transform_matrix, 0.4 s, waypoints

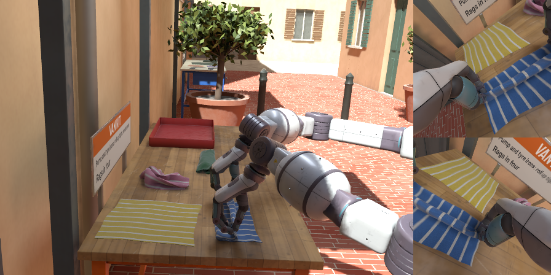R 872 -157 892, -15 0 -99, 99 1 -15, 0, tips 20 52 152, 28 69 154, 6 66 153. L 866 95 893, -14 1 -99, -99 0 14, 0, tips 21 -52 151, 30 -70 154, 6 -69 152. Base. Camera 963 1219 1459, -1 -97 -26, -100 -1 4
right matrix: -0.005 0.989 -0.147 0.872 1.000 0.005 -0.001 -0.157 0.000 -0.147 -0.989 0.892; gripper: 0.000; thumb: 0.020 0.052 0.152; index: 0.028 0.069 0.154; middle: 0.006 0.066 0.153
left matrix: -0.003 -0.990 -0.142 0.866 -1.000 0.002 0.007 0.095 -0.007 0.142 -0.990 0.893; gripper: 0.000; thumb: 0.021 -0.052 0.151; index: 0.030 -0.070 0.154; middle: 0.006 -0.069 0.152
base: 0.000 0.000 0.000

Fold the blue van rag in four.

right matrix: -0.005 0.995 -0.104 0.885 1.000 0.005 -0.006 -0.157 -0.005 -0.104 -0.995 0.883; thumb: 0.025 0.073 0.143; index: 0.029 0.053 0.148; middle: 0.006 0.061 0.151
left matrix: -0.002 -0.995 -0.101 0.878 -1.000 0.002 0.007 0.095 -0.007 0.101 -0.995 0.884; thumb: 0.024 -0.072 0.143; index: 0.029 -0.055 0.148; middle: 0.006 -0.065 0.151
